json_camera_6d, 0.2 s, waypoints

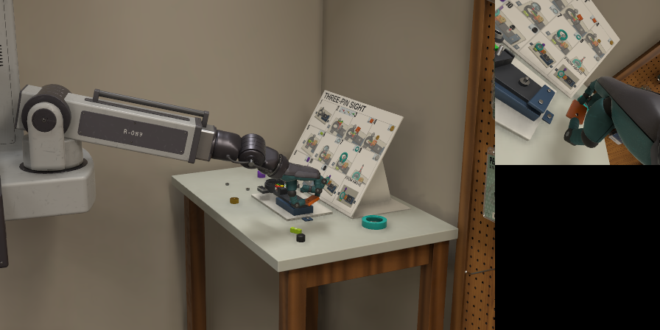R 168 97 2107, 33 89 31, 87 -41 26, 12, tips 17 24 105, 18 69 105, 7 32 71, -8 28 64, -17 31 56. Base. Camera 733, 0 -96 -28
{"arm": {"position": [0.168, 0.097, 2.107], "rotation": [-0.362, -0.182, 0.914, 0.873, -0.410, 0.264], "gripper": 0.012, "thumb": [0.017, 0.024, 0.105], "index": [0.018, 0.069, 0.105], "middle": [0.007, 0.032, 0.071], "ring": [-0.008, 0.028, 0.064], "little": [-0.017, 0.031, 0.056]}, "base": [0.000, 0.000, 0.000]}

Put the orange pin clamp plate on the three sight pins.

{"arm": {"position": [0.158, 0.079, 2.130], "rotation": [-0.594, -0.084, 0.800, 0.735, -0.460, 0.497], "gripper": 0.000, "thumb": [0.017, 0.031, 0.102], "index": [0.018, 0.064, 0.103], "middle": [0.007, 0.033, 0.071], "ring": [-0.008, 0.029, 0.063], "little": [-0.016, 0.031, 0.058]}, "base": [0.000, 0.000, 0.000]}
